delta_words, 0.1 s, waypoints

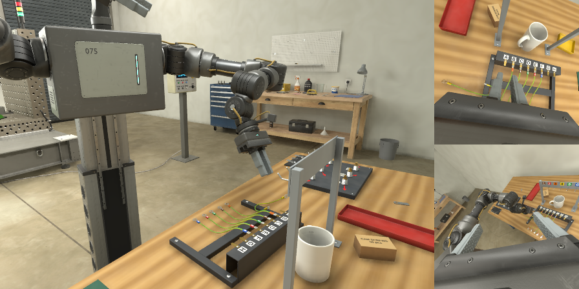R -187 -148 783, 83 50 26, 12 29 -95, 110. L 141 295 750, 35 80 -48, -71 -11 -70, 18. Camera 457, 0 27 96, 100 0 0

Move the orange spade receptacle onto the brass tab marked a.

R right 0 L left 1 down 44 near 37 tipaway 1 ccw 1 tipright 1
